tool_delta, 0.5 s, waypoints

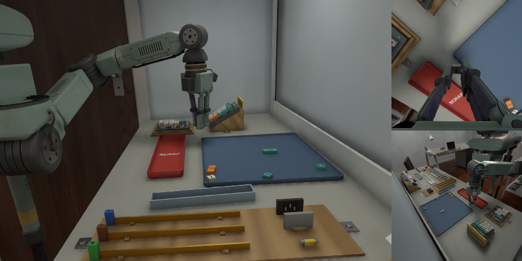R -1 216 815, 1 100 0, 72 -1 -70, 16. Base. Camera 288, -2 29 96, 100 6 0

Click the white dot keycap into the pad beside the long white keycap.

R506355502501499435484 B500500500
